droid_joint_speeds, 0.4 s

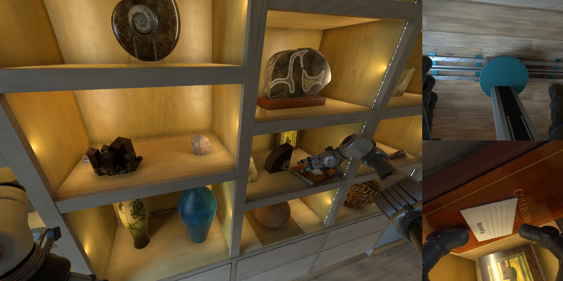R joints 69 55 -45 18 -94 64 56, 694 -735 963, 55 4 -83, 18 97 17, 51, tips 0 -34 130, 23 83 143, 0 35 134, -23 82 143. L joints 103 57 -101 129 -85 79 -19, 384 213 1016, 5 -9 -99, 1 -100 9, 126, tips 0 76 145, 23 -74 147, 0 -74 147, -23 -74 147. Torso joints 708. Base. Camera 138 -25 1471, 87 -24 -43, -27 -96 0

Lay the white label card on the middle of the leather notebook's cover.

[-0.03, 0.05, 0.00, 0.09, 0.01, 0.01, 0.05, 0.56, 0.000, -0.004, 0.004, 0.000, 0.000, 0.000, 0.000, 0.000, 0.000, 0.000, 0.000, 0.000, 0.00, 0.00, 0.00, 0.00, 0.00, 0.00, 0.01, 0.00, 0.000, 0.000, 0.000, 0.000, 0.000, 0.000, 0.000, 0.000, 0.000, 0.000, 0.000, 0.000, 0.000, 0.000, 0.000, 0.000]
